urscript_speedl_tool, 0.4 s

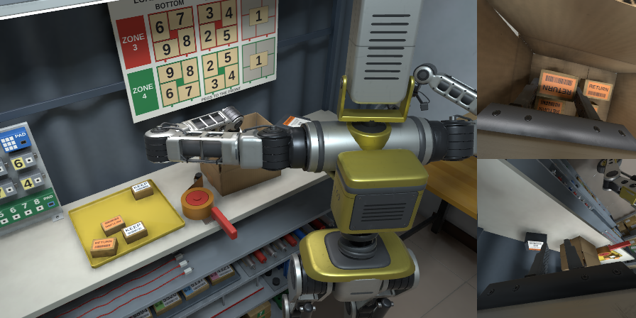R 454 678 1170, -56 81 16, -13 11 -99, 30. L -74 807 1130, -16 94 30, 88 0 47, 65. Base. Camera 890, -2 59 81, 100 3 0

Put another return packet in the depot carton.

speedl(in_tool([0.000, 0.000, 0.000, 0.00, 0.00, 0.00]), a=5) # right
rq_move(186) # right
speedl(in_tool([-0.008, -0.001, 0.025, 0.00, -0.01, 0.00]), a=5) # left
rq_move(69) # left
set_base([0.000, 0.000, 0.000])
